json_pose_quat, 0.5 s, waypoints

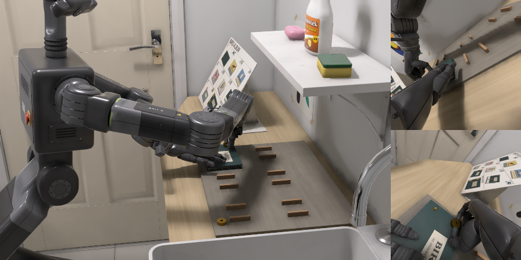R 547 -99 801, 0 -1 -100, 26 96 -1, 9, tips 17 30 106, 18 64 107, 6 44 69, -10 40 62, -21 40 55. L 383 -179 769, 22 -5 -98, -95 20 -22, 30, tips 56 -104 74, 26 -144 97, 4 -153 102, -18 -145 97, -40 -123 85. Base. Camera -217 -1505 1560, 38 83 -40, 90 -43 -3
{"right": {"position": [0.547, -0.099, 0.801], "rotation": [0.001, 0.133, 0.991, -0.005], "gripper": 0.009, "thumb": [0.017, 0.030, 0.106], "index": [0.018, 0.064, 0.107], "middle": [0.006, 0.044, 0.069], "ring": [-0.010, 0.040, 0.062], "little": [-0.021, 0.040, 0.055]}, "left": {"position": [0.383, -0.179, 0.769], "rotation": [0.070, -0.627, 0.771, -0.086], "gripper": 0.030, "thumb": [0.056, -0.104, 0.074], "index": [0.026, -0.144, 0.097], "middle": [0.004, -0.153, 0.102], "ring": [-0.018, -0.145, 0.097], "little": [-0.040, -0.123, 0.085]}, "base": [0.000, 0.000, 0.000]}

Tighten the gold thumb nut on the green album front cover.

{"right": {"position": [0.545, -0.100, 0.802], "rotation": [-0.001, 0.506, 0.862, -0.001], "gripper": 0.000, "thumb": [0.020, 0.052, 0.094], "index": [0.023, 0.042, 0.094], "middle": [0.006, 0.044, 0.064], "ring": [-0.010, 0.041, 0.057], "little": [-0.021, 0.041, 0.051]}, "left": {"position": [0.381, -0.177, 0.758], "rotation": [0.048, -0.627, 0.775, -0.060], "gripper": 0.015, "thumb": [0.056, -0.103, 0.074], "middle": [0.006, -0.127, 0.123], "little": [-0.040, -0.122, 0.086]}}
